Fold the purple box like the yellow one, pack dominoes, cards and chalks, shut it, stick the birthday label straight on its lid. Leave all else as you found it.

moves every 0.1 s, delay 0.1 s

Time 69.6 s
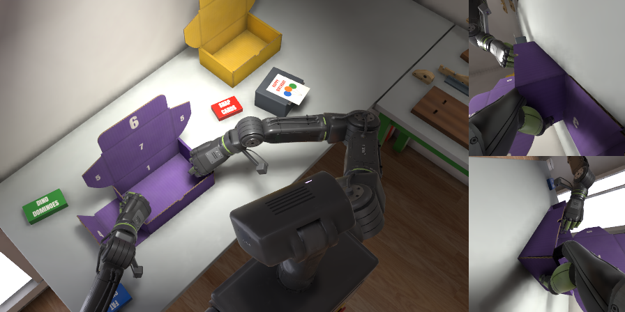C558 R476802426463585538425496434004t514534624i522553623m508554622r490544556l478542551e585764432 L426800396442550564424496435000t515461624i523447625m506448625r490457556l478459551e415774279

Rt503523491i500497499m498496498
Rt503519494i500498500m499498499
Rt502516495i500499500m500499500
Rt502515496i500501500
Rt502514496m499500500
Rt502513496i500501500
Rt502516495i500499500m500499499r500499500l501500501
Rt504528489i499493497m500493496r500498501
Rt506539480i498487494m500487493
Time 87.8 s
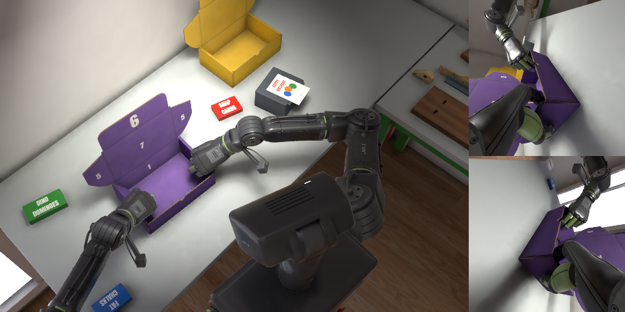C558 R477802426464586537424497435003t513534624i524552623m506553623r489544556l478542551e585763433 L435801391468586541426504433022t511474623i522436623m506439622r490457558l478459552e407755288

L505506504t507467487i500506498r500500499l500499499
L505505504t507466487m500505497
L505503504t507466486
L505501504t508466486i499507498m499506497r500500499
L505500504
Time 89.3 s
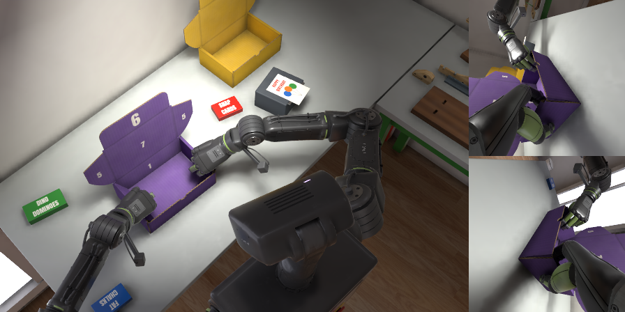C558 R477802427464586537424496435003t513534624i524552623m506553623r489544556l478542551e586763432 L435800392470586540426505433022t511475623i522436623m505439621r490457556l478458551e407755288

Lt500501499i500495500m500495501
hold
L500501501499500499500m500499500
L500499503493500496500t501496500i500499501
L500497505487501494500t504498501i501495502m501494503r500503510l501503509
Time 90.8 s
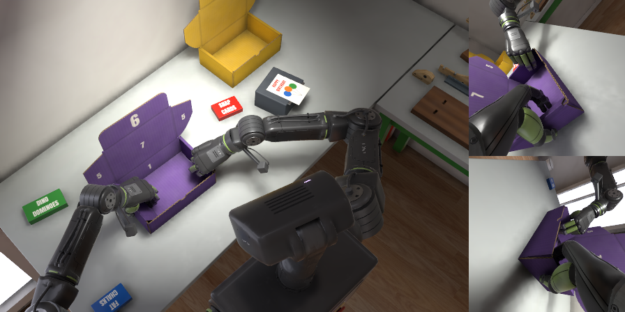C558 R477802427464586537424496435003t513534625i524552623m506553623r489544556l478542551e586763433 L437802394487599508426496433038t512485624i523431624m506432624r490459558l479459553e408751304

L500503500500501499500t505455484i499513496m499514494r500499499
L501502501t507457484i499513496m500513495r500499498l500499499
Li499510497
hold
Li499507497
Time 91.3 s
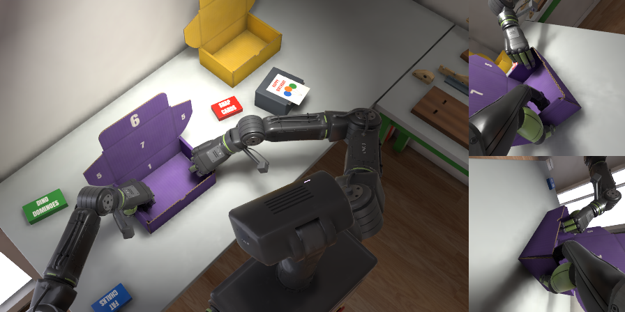C558 R477802427464586537424496435003t513534625i524552623m506553623r489544556l478542551e586763433 L436803392487599508425496434020t513476624i523441623m506441622r490457557l478458552e408752303

hold
Lm499509495
L504502503l500500499
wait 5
Lt506464486i499505498m499508496
Lt505470490i500501499m499505497
L504502503502500499500t505468489i500503499
L504499502507500502500t506463486i499506498m500508496
L504496500513500506500t506461484i499507498
L505493499516500507500m500509496
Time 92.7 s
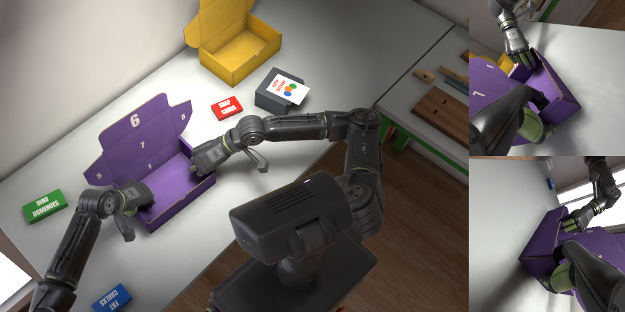C558 R477802427464586537424496435003t513534625i524552623m506553623r489544556l478542551e586763433 L435802392484598514425497433019t513476624i523441623m506442622r490457556l478458551e407752301

L505491499517500507500
L504490499517500507500t503462484m500507497
L503490499516500507500i499505498m500505497r500501499e499500479
L503493500511500504500t500463485i499504499m499504498
Lt499465486m499504498
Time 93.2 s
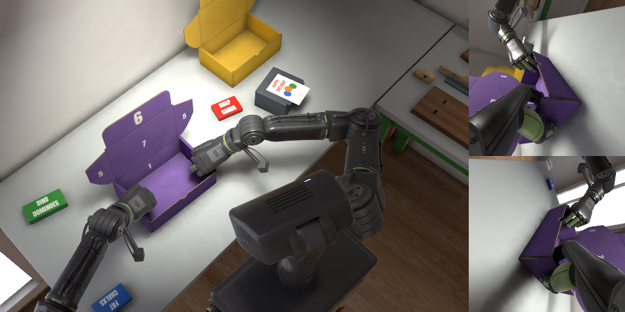C558 R477802427464586536424496435003t513535624i524552623m506553623r489544555l478542551e586763432 L436798392470588538425503434017t517475624i522441623m506443621r490456556l478458550e406752290

hold
Lt499463484i499507497m500506497
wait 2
Lt498463484
Li500506498
hold
Lt497463484
hold
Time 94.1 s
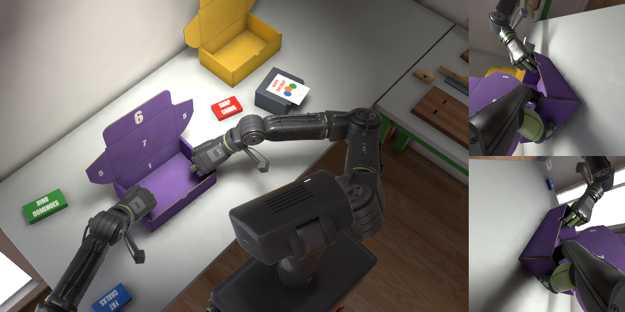C558 R477802427464586536424495435003t513534624i524552623m506553623r489544555l478542551e586763432 L436798392470587539425504433017t516474624i523442623m506444621r490456556l478458550e406752289

Lm500505497
hold
Lt496463484
hold
Li499505498
hold
hold
Lt496463484
L502497503m500505498
Lt495463484
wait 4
Lt494463484
Lt494463483
hold
hold
L501500502t492470488i500502499m499502499
L500501501t492475490i501499500m500499500
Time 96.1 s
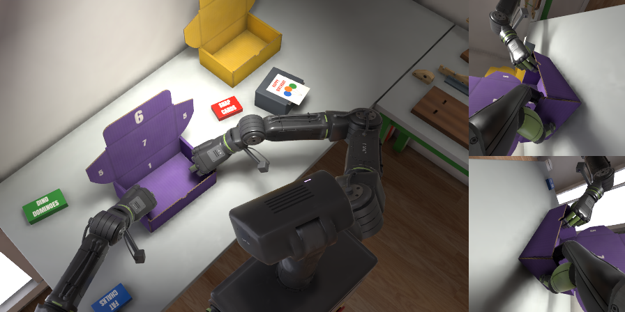C558 R477802427463586536424495435003t513534624i524552623m506553623r489544555l478542551e586763432 L436798392470587538426504433016t514474624i522441623m506443622r490456556l478458550e406752289

L500503500t494479493i501498501m500498501
L500503500t496483494i501499500
L500503501502501500500t497486496i500499500m500499500
L500503501t498488497
L501504501t498489497m500499500
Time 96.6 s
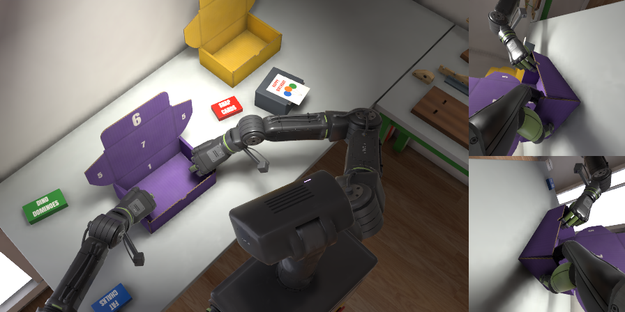C558 R477802427464586536424496435003t513534624i524552623m506553623r489544556l478542551e586763432 L435800391470587540425505434019t511473623i524437624m506440623r490456556l478458550e406753288

L501504501t498485497i500504500m500504500
L501504501m500504500
L501504502t499486497m500503500
L500504502t499486496
L500505502i500501500
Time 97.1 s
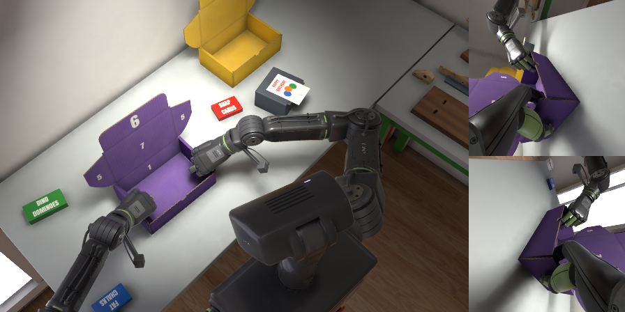C558 R477802427464586537425496435003t513534624i524552623m506553623r489544556l478542551e586763433 L435801391470586541425505434018t510473624i524439624m506441623r490457555l478458550e407754287

Lt500486496
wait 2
L500502501t500493499m500501500
L500500501t499500500i500501500m500500501
L500499502t500502500i500498500m500498500
Lt500502500i500497500m500497500
Li500497500
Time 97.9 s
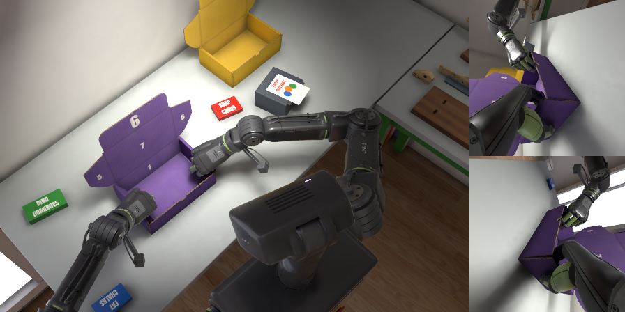C558 R477802427464586537425496435003t513534624i524552623m506553623r489544556l478542551e586763433 L436801391470586541425505434023t511476624i524437625m506440624r490457556l478458550e407754287

hold
hold
L499500500
L499497498501499499500t499499499i500501500
L500494497502499497500m500500499
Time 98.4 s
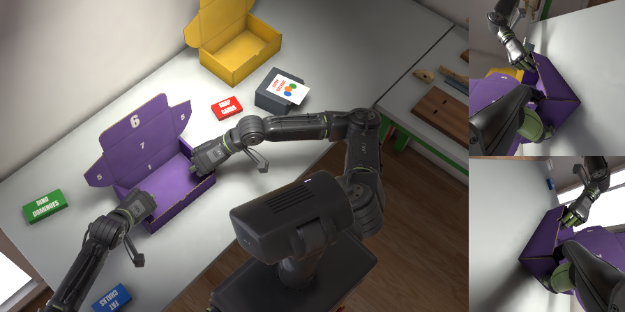C558 R477802427464586537425496434003t513534624i524552623m506553623r489544556l478542551e586763433 L435800391470586541425506434026t511477624i524434625m506438624r490457556l478458550e407754287

L500492496502498497500m500501499
L499491496503498497500t500499500i500502499
L499491496503499497500
L499493496502499497500t505496501i500499501m500497502r500503510l501503509
L498498497t505495501i499498501
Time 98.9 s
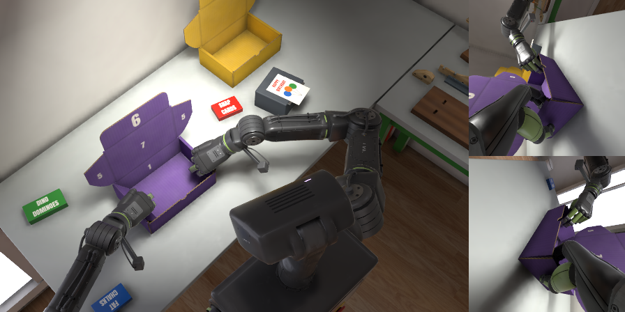C558 R477802427464586536425496435003t513534624i524552623m506553623r489544556l478542551e586763433 L436796389474586544428513432024t510475624i524434625m507437624r490457556l478458551e407753283

L497503498
L497506498t501499500i500502500m500501500
L497506498t501492497i499507498m500505498r500500499
Lt502481494i499513497m499511496r500500497l500499498
L499502500t503472489i498517495m499515494l501500497
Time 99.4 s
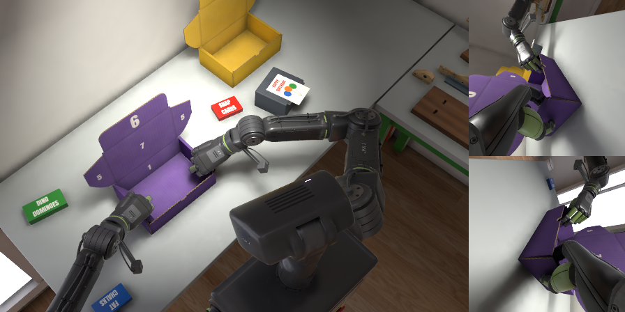C558 R477802427464586537425496434003t513534624i524552623m506553623r489544556l478542551e586763433 L435797388475586545428514432017t515466623i523433625m507435625r490460565l479461559e407753281

Lt504469485i498519493m499518492r500500497l501499497
Lm499517492r500500497l501499498
Lt505470484i497519493m499519491l500500498
Lr500500497l500500498
Ll500500498
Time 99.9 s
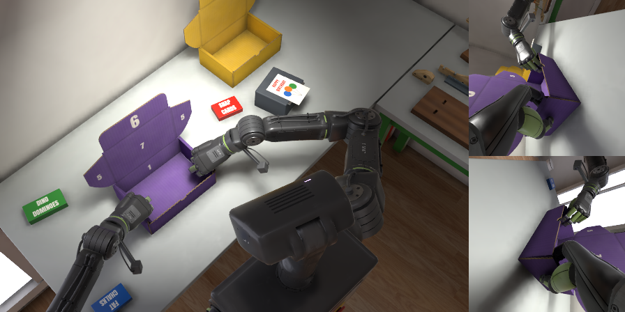C558 R477802427464586537425496434003t513534624i524552623m506553623r489544556l478542551e586763433 L435798388474586544428514432009t515462622i524437625m506438624r490460560l479460555e407753281

L500503501
L500505501r500499498l500499498
L500507501
L500510501
L500512501r500499499l500499499
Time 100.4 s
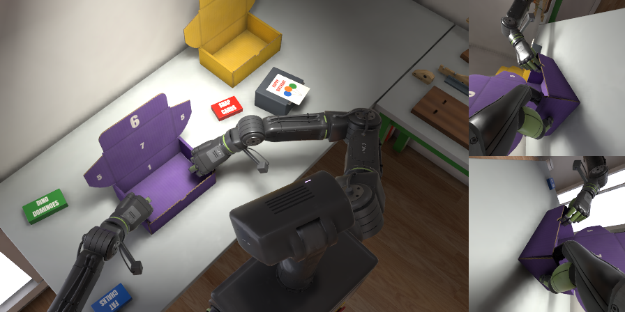C558 R477802427464586537425496434003t513534624i524552623m506553623r489544556l478542551e586763433 L434798388474585545428514432008t514461621i523438625m507439624r490459557l478459552e407754280

L500513501
L500513502
Lt506472486m499516492r499499499
hold
hold
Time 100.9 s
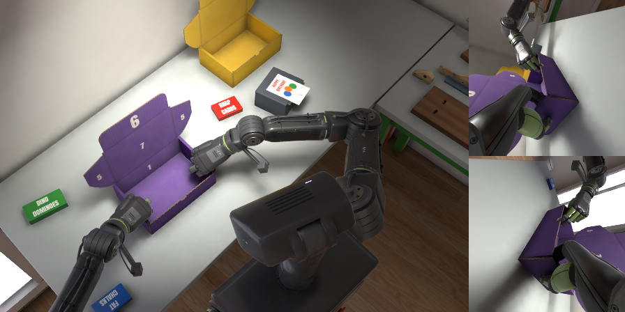C558 R477802427464586537425496435003t513534624i524552623m506553623r489544556l478542551e585763433 L434799387474585546428515432005t513460621i523440624m507439624r490458556l478458551e407754280

L501512502
L501513502
L501516502
L501518502
L501521502498500499500
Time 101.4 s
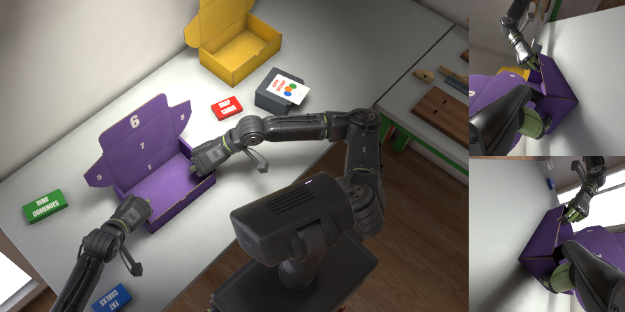C558 R477802427464586537424496435003t513534624i524552623m506553623r489544556l478542551e585763433 L434799387474585546428515432004t513459620i523441624m507440624r489458556l478458551e407754280

L501521503
hold
hold
L501519503t507479491i499509497m498511496r500499500
L501520503t506487496i500505499m498507498r500499499l500500499
L501521503t505493499i500502500m499504500
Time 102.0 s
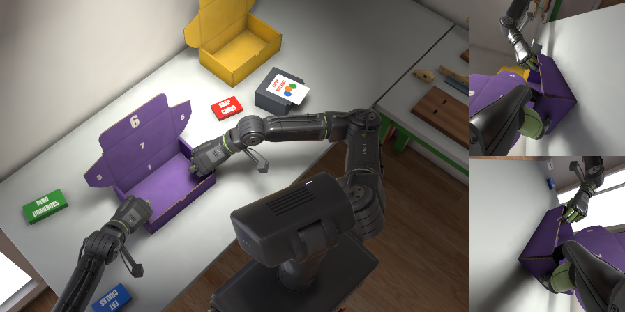C558 R477802427464586537425496435003t513534624i524552623m506553623r489544556l478542551e585763433 L434800387474584547428516432003t511460620i522442623m507441623r490457556l478458551e407755280

L501521502t505496500i501500500m500502500
Lt504497499i500498500m500501500r500500501
L500519501t504497499i500497500m500499500
Lt504498500i500497501l501500501
Lt503499500m500498501
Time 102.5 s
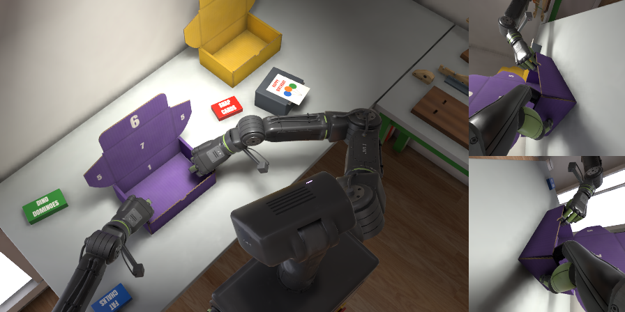C558 R477802427464586537425496435003t513534624i524552623m506553623r489544556l478542551e585763433 L435801388474584547428516432009t513465623i523440624m506441623r490456554l478458550e407756280

Lt503499500i500498501r500501503l501500502
Lt503494499i500501500m500501500r500501504l501501502
L499518500t504482494i499507498m500507497l501501502
L499519500t505470485i498514494m499513493
L500520500t506468483i498513494m499513493r500500502l500499500
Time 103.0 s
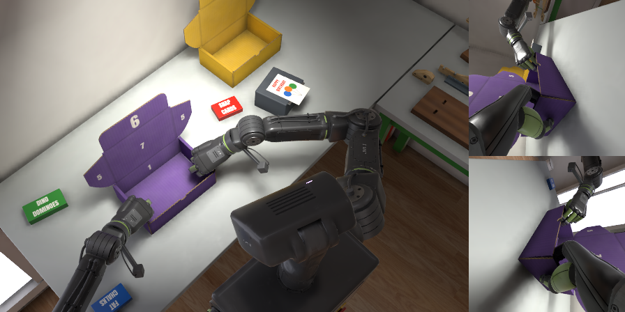C558 R477802427464586537425496434003t513534624i524552623m506553623r489544556l478542551e585763433 L435801388474584548428516432006t514464623i522443623m506443623r490457555l478459552e408756280

L500521501t506467483i498513495m499514493l500499499
Lr500500501
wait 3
Lt505473488i499508497m500511495r499500501l500500499
Lt504480492i500504498m500507497
Lt503487495i501501499m500504498
L499522500t503490497i501500500m499502499
Lt502493498i500499501m500501500
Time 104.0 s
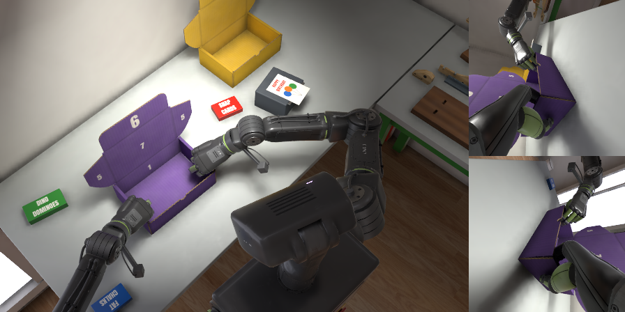C558 R477802427464586537425496435003t513534624i524552623m506553623r489544556l478542551e585763433 L435801388474584548428516432005t514464623i523444623m506443623r490456554l478458551e408756280

Lt502494499i500498501m500501500
Lt502496499m500499500
Lt502496499i500498500l501500501
R500509499t505532486i497491496m499490494 L499520500t501497499
R500505499t501511497i499497499m500496498r500499500 L499511500t500499500i500501500m500501500r500500501l501500500
R500499499t500499500i500501500m500501500r500500501 L499501500t500501500i500500501m500499500r500500501l500500499
R500497499t500497500i501503500m500503500 L499498500t500503500i500497500m500497500r500500501
R500493499t501496500i501505500m500505500 L500494500t500505500i500495500m500495500r500500499
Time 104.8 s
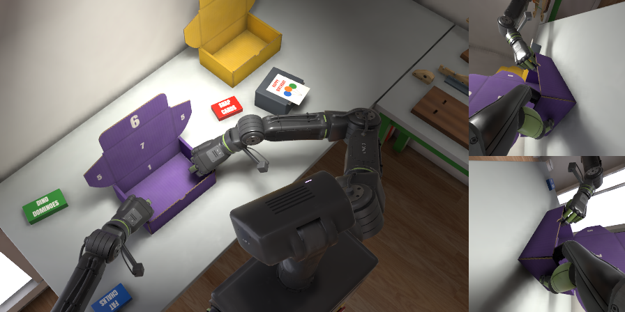C558 R477802426465587536425496434006t513533625i524553623m506554623r489544556l478542551e585763433 L435801388474585546428515432009t514466623i523442624m506442624r490456555l478458551e407755280

R501483499t501486499i502517501m500517501r500498503l501498502 L501484500t501511501i500489501m500488501r500502504l501502502
R501473499t502488499i500516501r500499504l500499503 L501473499t501510501i501490501l501502505
R501466499t501493499i499511501m500510501r500498506l501498506 L501465499i501493501m500493501r500502507l501501504e497484502
R501463501t501499500i498505501m500504501r500499504 L499462499t500504500i501495500m500496500r500501504l501501506e497482501
R502466510499497502500t500489501i499514501m500514501r500500502l500500503 L489466498501503500500t500515500i500485500m500485500e498485495
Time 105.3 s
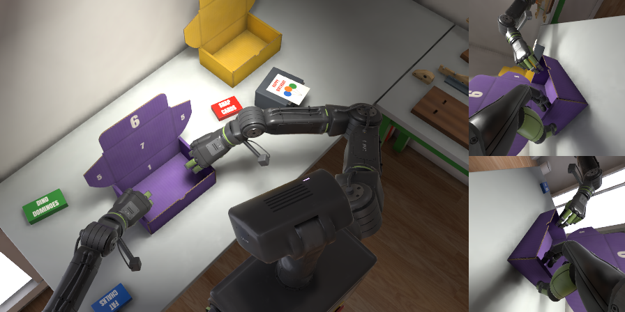C558 R477792426464587535425495434036t515520624i525571624m506571625r490542561l478540555e585759434 L435791388475586545428514432033t515477624i524430625m506429625r490459560l478460554e406751280

R503471520498493504500t500485500i499517500m500517500r500500502l500500502 L480472497503507499500t501517500i500483500m500483500r500500502l500500504e500491491
R505475525497488506500i500513500 L476476496506511498500r500500502l500500502e501496488
R506475527497484509500 L475476495508515498500t500506500r500500502
R506475527496482510500r500499501l501500501 L474476495509517498500r500500502
R505474527496481511500 L475475496509518497500r500500502
